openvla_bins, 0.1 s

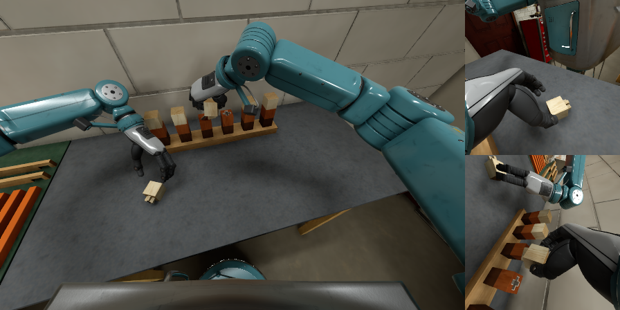R -65 -149 467, 1 9 100, -100 -1 1, 34, tips 15 21 124, 21 70 125, 4 71 125. L -229 57 444, -11 91 39, -97 -18 14, 59, tips 15 -10 124, 21 -84 125, 4 -84 125. Base. Camera 459, 0 -61 -79

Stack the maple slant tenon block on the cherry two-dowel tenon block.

122 125 132 143 118 117 52 128 128 128 128 128 128 128 128 128 128 128 128 128 128 128 158 128 128 128 128 128 128 128 128 128 128 128 128
